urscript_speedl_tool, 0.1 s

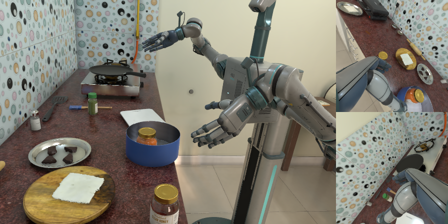R -71 156 1240, -68 36 -64, -59 24 77, 93, tips 15 -10 122, 21 103 119, 4 105 123, -13 105 119, -28 101 98. L 115 276 634, -66 49 57, 37 -45 81, 93, tips 15 10 122, 21 -103 119, 4 -105 123, -13 -106 119, -28 -102 98. Camera 501, 3 37 93, 100 -7 0

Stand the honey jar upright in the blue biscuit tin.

speedl(in_tool([0.000, 0.000, 0.000, 0.00, 0.00, 0.00]), a=5) # right
rq_move(0) # right
set_thumb([0.000, 0.000, 0.000]) # right
set_index([0.000, 0.000, 0.000]) # right
set_middle([0.000, 0.000, 0.000]) # right
set_ring([0.000, 0.000, 0.000]) # right
set_little([0.000, 0.000, 0.000]) # right
speedl(in_tool([0.029, -0.139, -0.001, 0.57, -0.45, 0.05]), a=5) # left
rq_move(0) # left
set_thumb([0.000, 0.000, 0.000]) # left
set_index([0.000, 0.000, 0.000]) # left
set_middle([0.000, 0.000, 0.000]) # left
set_ring([0.000, 0.000, 0.000]) # left
set_little([0.000, 0.000, 0.000]) # left
